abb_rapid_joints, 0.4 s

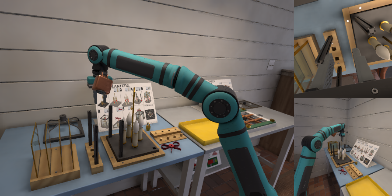R joints -25 24 57 0 98 -139, 811 349 259, 1 0 -100, -27 -96 0, 33. Base. Camera 78 728 555, 69 -65 -31, -67 -74 7
MoveAbsJ [-25.1,24.4,57.2,-0.3,97.9,-139.4], vmax, fine, tool0;
g_MoveTo 32.8;
Set_base [0.0,0.0,0.0];

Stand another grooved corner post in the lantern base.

MoveAbsJ [-28.8,26.9,54.2,0.2,98.7,-135.7], vmax, fine, tool0;
